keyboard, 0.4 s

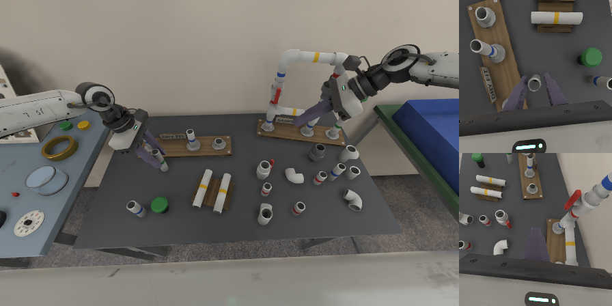R 228 400 415, -59 80 14, 22 -1 98, 0. L -245 498 333, 26 97 -2, -6 0 -100, 42. Base. Head -2 54. Camera 571, 0 81 58, 100 0 0

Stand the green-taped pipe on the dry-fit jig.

R> z40 L> d1 f2 x40
